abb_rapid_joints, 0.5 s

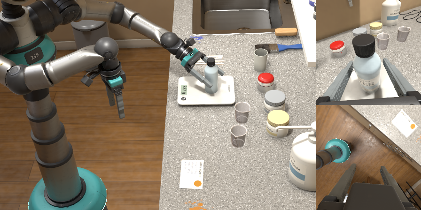R joints 93 0 -74 63 -96 105 165, 461 62 239, 1 0 -100, 97 -22 1, 61. L joints -23 57 18 94 -135 21 15, 446 524 83, 88 19 -44, 20 -98 0, 74. Torso joints 347. Camera 1538 -603 1333, -60 46 -66, 66 75 -8
T_ROB_R: MoveAbsJ [92.6,0.3,-74.4,62.5,-95.6,105.0,164.6], vmax, fine, tool0;
T_ROB_R: g_MoveTo 60.8;
T_ROB_L: MoveAbsJ [-23.4,56.8,17.7,93.8,-135.1,20.5,15.5], vmax, fine, tool0;
T_ROB_L: g_MoveTo 73.9;
Set_torso [346.8];

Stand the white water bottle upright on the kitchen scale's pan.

T_ROB_R: MoveAbsJ [92.7,0.3,-74.4,62.4,-95.6,105.0,164.5], vmax, fine, tool0;
T_ROB_L: MoveAbsJ [-48.2,48.2,39.8,111.8,-132.5,22.7,13.1], vmax, fine, tool0;
T_ROB_L: g_MoveTo 79.9;
